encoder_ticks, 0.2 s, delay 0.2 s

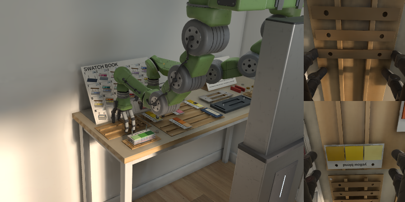R joints -24 25 30 37 143 113 -14, 572 24 44, 0 0 -100, -100 -2 0, 125, tips 18 -70 147, 18 70 147, -18 71 147, -18 -70 147. L joints 1 23 5 72 136 124 137, 565 206 15, 0 0 -100, -100 -2 0, 116, tips 18 67 147, 18 -65 147, -18 -58 148, -18 58 148. Torso joints 755. Base. Camera -585 902 711, 73 -56 -39, -59 -81 4
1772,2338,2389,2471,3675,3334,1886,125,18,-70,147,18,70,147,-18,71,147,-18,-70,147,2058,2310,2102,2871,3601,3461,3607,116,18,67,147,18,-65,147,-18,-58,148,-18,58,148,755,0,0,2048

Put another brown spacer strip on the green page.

1772,2336,2390,2472,3674,3335,1886,125,18,-70,147,18,70,147,-18,70,147,-18,-70,147,2059,2295,2148,2901,3535,3565,3539,102,18,64,148,18,-62,148,-18,-61,148,-18,62,147,755,0,0,2048
